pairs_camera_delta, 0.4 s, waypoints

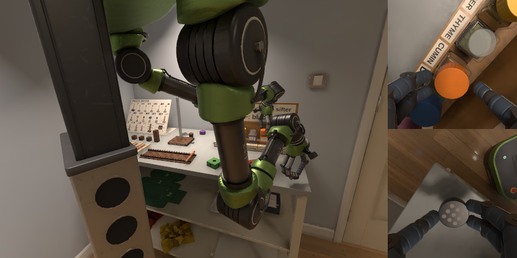R 414 182 734, 7 95 31, -94 16 -29, 33, tips 0 -25 145, 12 26 147, -12 25 147. L 419 -6 1051, 6 95 31, -15 -29 94, 54, tips 0 36 146, 12 -35 147, -12 -35 147. Base. Camera 478, -6 -95 -31

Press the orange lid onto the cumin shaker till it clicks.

R: position x=+1 y=+1 z=+0 grip=-15 thumb thumb_x=+0 thumb_y=+6 thumb_z=-1 index index_x=+0 index_y=-5 index_z=-1 middle middle_x=+0 middle_y=-4 middle_z=-1 | L: position x=+1 y=+13 z=+4 rotation rx=+0.1 ry=+0.0 rz=-0.1 grip=-27 thumb thumb_x=+0 thumb_y=-10 thumb_z=-1 index index_x=+0 index_y=+8 index_z=+0 middle middle_x=+0 middle_y=+10 middle_z=+0 | base forward=+0 left=+0 turn_left=+0.0
